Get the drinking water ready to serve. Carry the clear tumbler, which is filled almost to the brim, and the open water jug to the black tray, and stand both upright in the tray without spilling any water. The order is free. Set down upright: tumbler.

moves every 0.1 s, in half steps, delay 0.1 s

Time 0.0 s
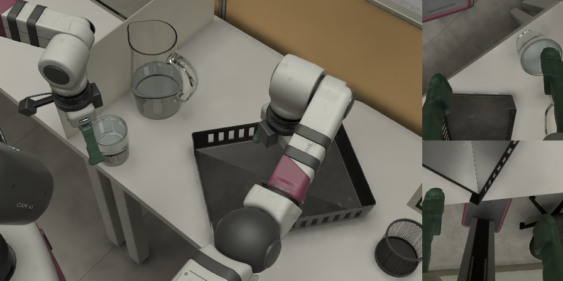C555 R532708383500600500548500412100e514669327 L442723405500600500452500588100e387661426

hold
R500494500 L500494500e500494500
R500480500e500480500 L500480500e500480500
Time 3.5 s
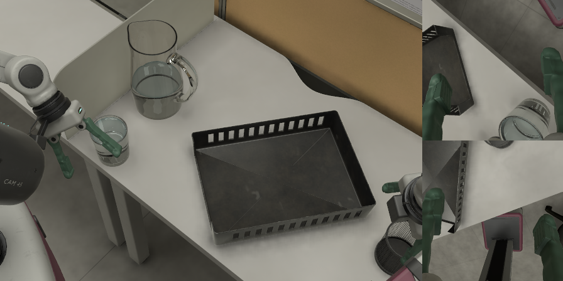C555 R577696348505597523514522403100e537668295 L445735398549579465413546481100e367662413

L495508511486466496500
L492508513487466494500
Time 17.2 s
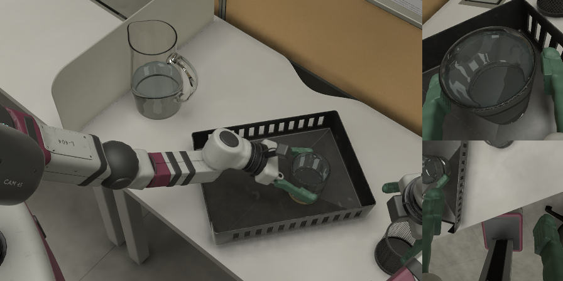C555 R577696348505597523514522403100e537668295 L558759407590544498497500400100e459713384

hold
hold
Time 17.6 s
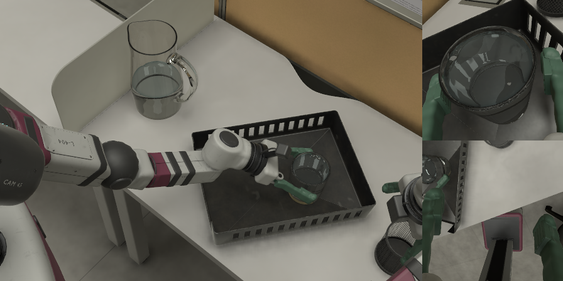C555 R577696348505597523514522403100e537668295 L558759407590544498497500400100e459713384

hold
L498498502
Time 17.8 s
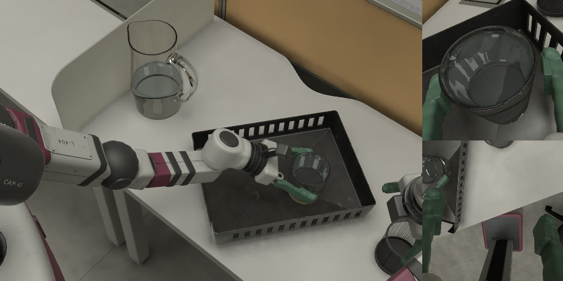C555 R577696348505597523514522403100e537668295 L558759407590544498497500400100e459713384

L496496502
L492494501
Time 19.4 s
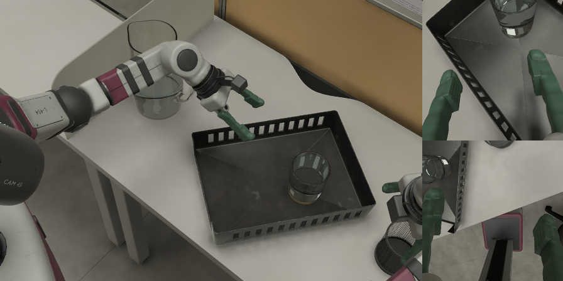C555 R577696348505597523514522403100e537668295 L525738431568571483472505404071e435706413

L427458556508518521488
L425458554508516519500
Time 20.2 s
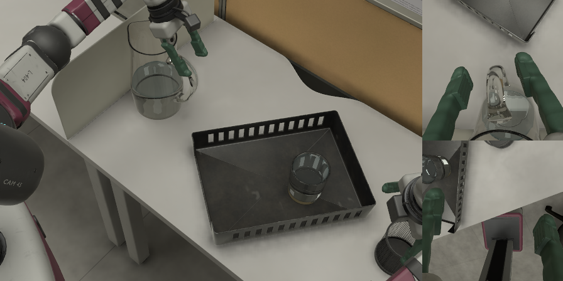C555 R577696348505597523514522403100e537668295 L491720455537590480447503415050e427683428

L461478526505508513500
L478488514503504508500
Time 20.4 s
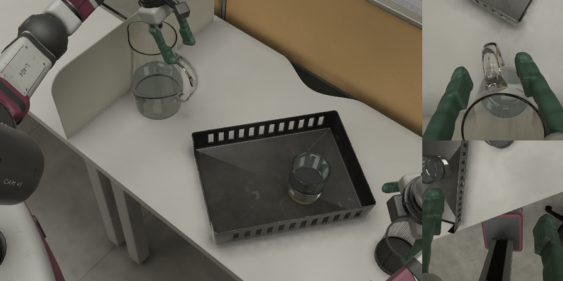C555 R577696348505597523514522403100e537668295 L484715460530593480443501418050e427678430

L491494507
L498498504502502502500
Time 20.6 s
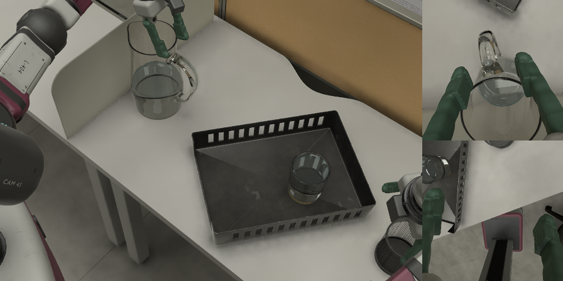C555 R577696348505597523514522403100e537668295 L482715461527594481442500418050e427677430

hold
hold
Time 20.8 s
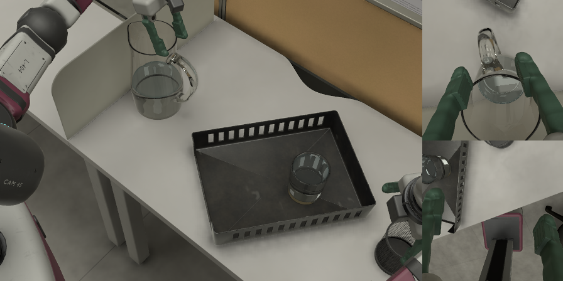C555 R577696348505597523514522403100e537668295 L482714461526595481442500419050e427676430

hold
L500494500
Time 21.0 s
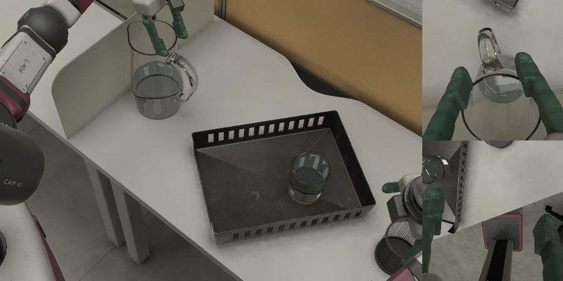C555 R577696348505597523514522403100e537668295 L482714461526595481441500419050e427676430

L502494500
L508510497
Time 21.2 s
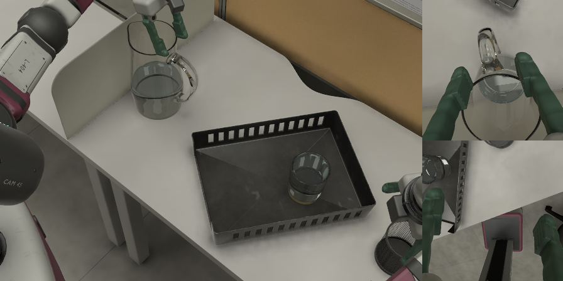C555 R577696348505597523514522403100e537668295 L482714461526595481441500419050e427676431

L517532492
L519548490
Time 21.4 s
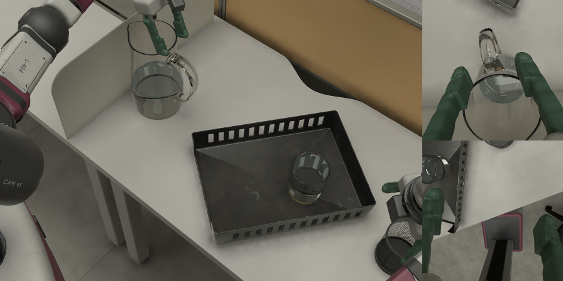C555 R577696348505597523514522403100e537668295 L482715461526595481442500419050e428677430

L515552490
L513546489
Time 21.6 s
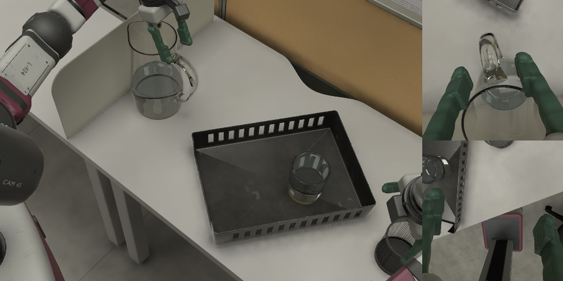C555 R577696348505597523514522403100e537668295 L485720460526595481442500419050e429679429

L511536491
L507528493
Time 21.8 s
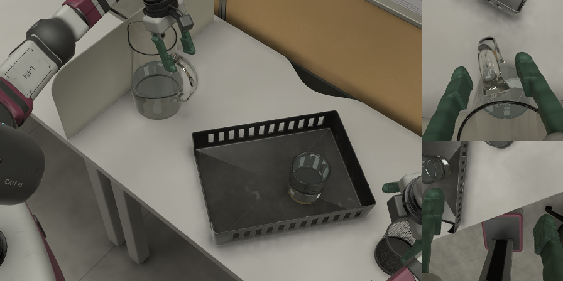C555 R577696348505597523514522403100e537668295 L486725459526595481441500419050e430682428

L504518496500500500460
L502508498500500500460
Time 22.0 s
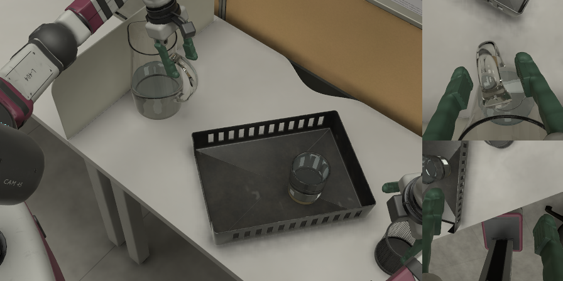C555 R577696348505597523514522403100e537668295 L487729458526595481441500419050e431684427

L502502498500500500460
hold
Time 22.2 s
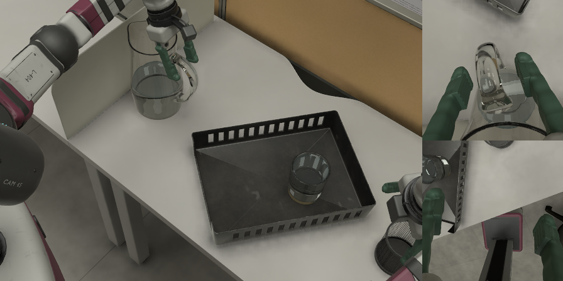C555 R577696348505597523514522403100e537668295 L487730458526595481441500419050e431684427

L500500500
L500500500500500500460
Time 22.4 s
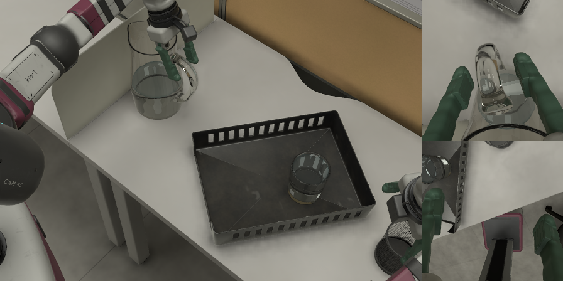C555 R577696348505597523514522403100e537668295 L488730458526595481441500419045e431684427

L500500500500500500463
hold
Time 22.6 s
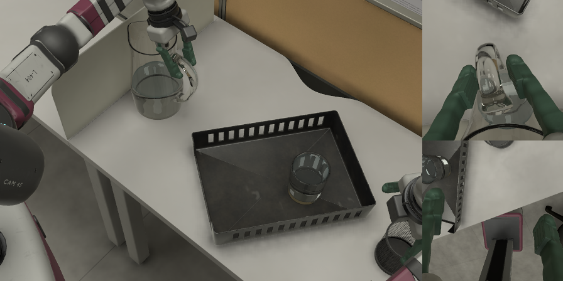C555 R577696348505597523514522403100e537668295 L488730458526595481441500419024e431684427

hold
L498498500
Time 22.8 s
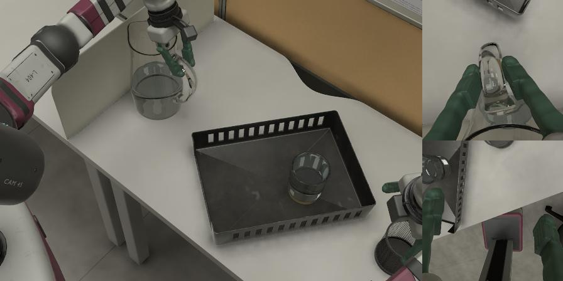C555 R577696348505597523514522403100e537668295 L488730458526595481441500419022e431684427

L498496500
L500490498498500498500
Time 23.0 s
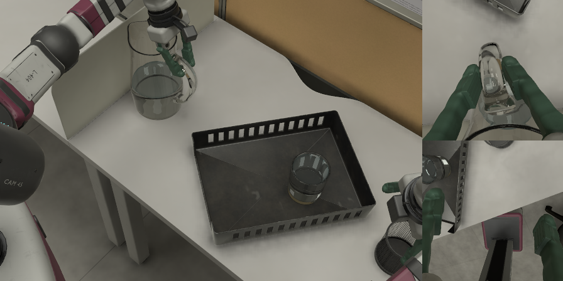C555 R577696348505597523514522403100e537668295 L488730458526595481441500419022e431684427

L500484498498500496500
L502476496496500496500
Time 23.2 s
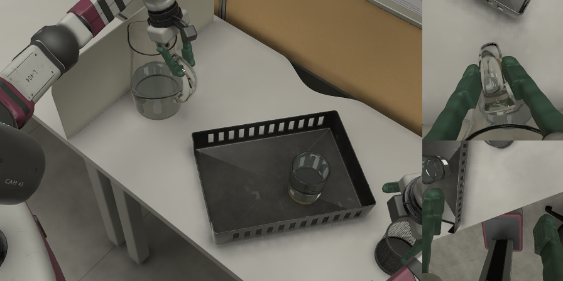C555 R577697348505597523514522403100e537668295 L488730458527594480441500419022e431684427

L503472494496500496500
L505468493497500494500
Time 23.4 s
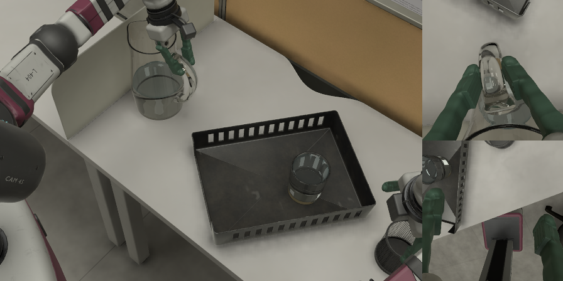C555 R577696348505597523514522403100e537668295 L488728458528594479442499419022e431683428

L505470493497500494500
L503466494497500494500
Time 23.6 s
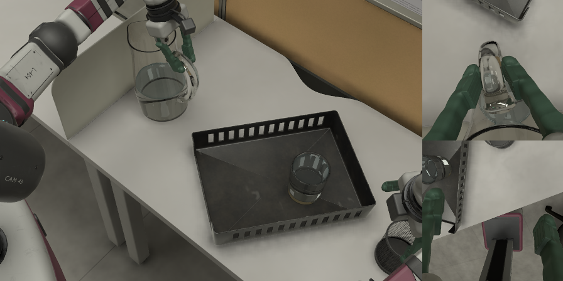C555 R577696348505597523514522403100e537668295 L488726458530593478442499419022e430683428

L500470496497500494500
L503474494497500492500
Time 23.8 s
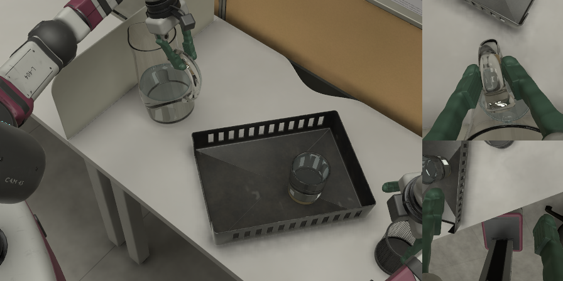C555 R577696348505597523514522403100e537668295 L489723458532591476442499419022e430682429

L503478494497500494500
L505476494497500494500
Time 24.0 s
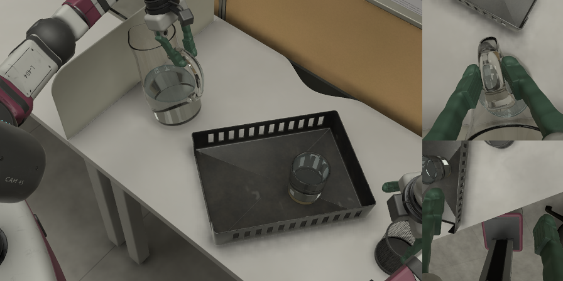C555 R577696348505597523514522403100e537668295 L489721457535590475442500419022e429681429

L505474493497500494500
L503468494
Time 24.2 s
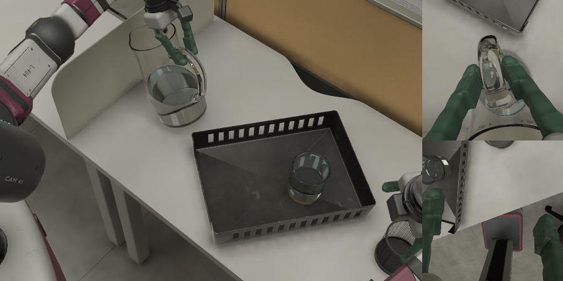C555 R577697348505597523514522403100e537668295 L490719457537589473442500419022e429681429

L498462496
L498466496
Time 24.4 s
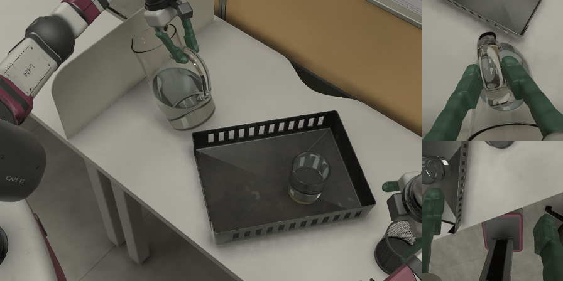C555 R577697348505597522514522403100e537668295 L490718457538589473442500419022e429680429

L497476494
L493480495
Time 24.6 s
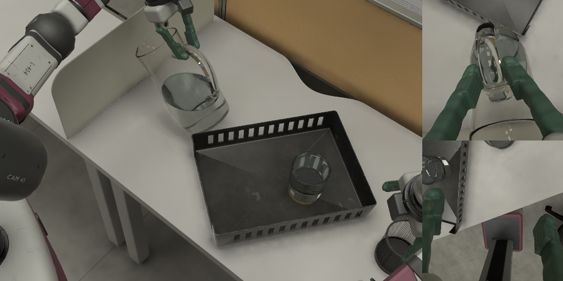C555 R577697348504597522514522403100e537668295 L491715457538588473442500419022e429679429

hold
hold
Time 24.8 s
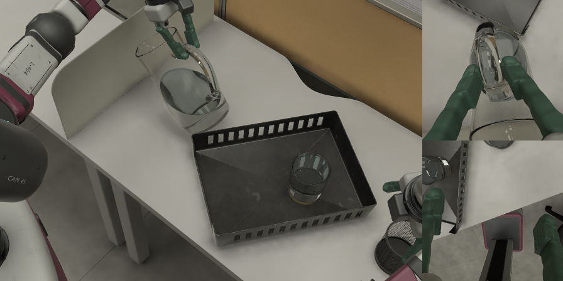C555 R577697348505597523514522403100e537668295 L490714457537589473442500419022e429679430

L498488496
L499488494498500498500
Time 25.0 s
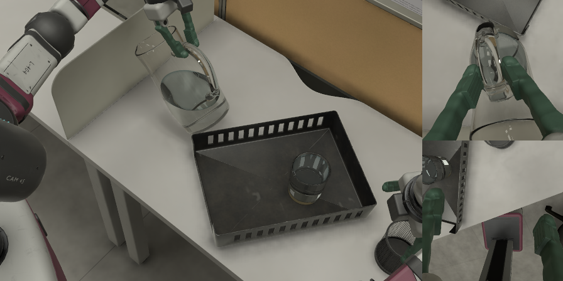C555 R577697348505597522514522403100e537668295 L490714457537589473442500419022e429679430

hold
hold
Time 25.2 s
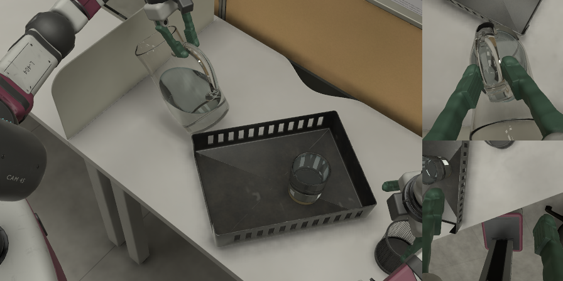C555 R577697348505597522514522403100e537668295 L490714457537589473442500419022e430679430

L494486495
hold
